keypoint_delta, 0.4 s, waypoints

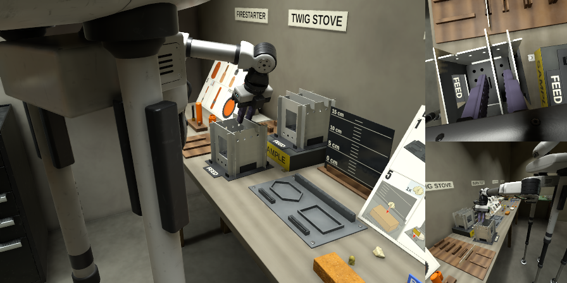R 85 364 1031, -21 89 40, 89 0 46, 22. Base. Camera 520, -2 39 92, 100 4 0

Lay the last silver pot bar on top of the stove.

R477473543501500501502500500
